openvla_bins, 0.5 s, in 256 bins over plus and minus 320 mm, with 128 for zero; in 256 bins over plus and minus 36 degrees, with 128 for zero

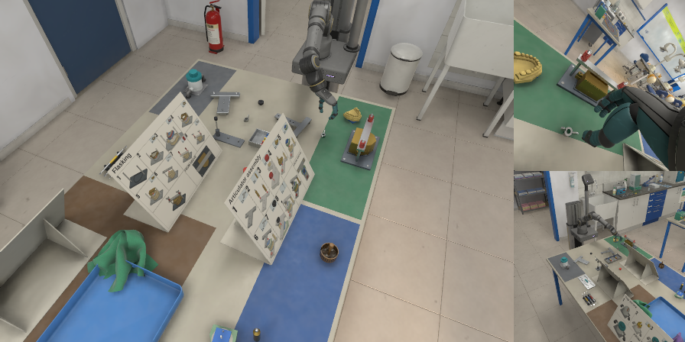R 287 -237 1371, 0 64 77, 74 52 -43, 36, tips 13 15 104, 18 63 105, 3 64 105. Base. Camera 1032, -1 -64 -77

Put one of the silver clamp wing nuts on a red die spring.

128 137 138 130 124 124 117 128 128 128 128 128 128 128 128 128 128 128 128
